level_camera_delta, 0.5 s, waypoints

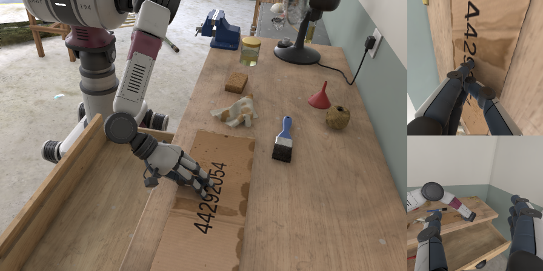R -433 163 771, 80 7 -60, -58 -16 -80, 126, tips 0 -75 145, 23 74 147, 0 74 147, -23 74 147. L 21 593 545, 77 61 -15, -60 79 11, 0, tips 0 -25 137, 23 -11 156, 0 -33 156, -23 -11 156. Camera 1486, 4 62 78, 100 -6 0

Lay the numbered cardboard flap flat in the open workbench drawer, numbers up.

R500500500500500500500 L421502514500500500500t500495494i500503499m500510500r500504499
